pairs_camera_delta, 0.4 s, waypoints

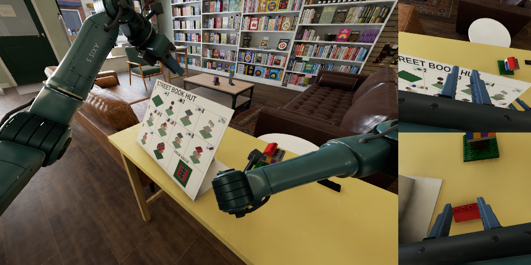R 125 160 476, 32 27 91, 89 26 -39, 45. L -69 -193 500, 51 32 79, 68 41 -61, 22. Base. Camera 454, 0 -84 -55

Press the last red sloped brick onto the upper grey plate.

R: position x=-1 y=+34 z=+21 rotation rx=+0.1 ry=-0.3 rz=-0.2 grip=+36 | L: position x=+0 y=+0 z=+0 | base forward=+0 left=+0 turn_left=+0.0
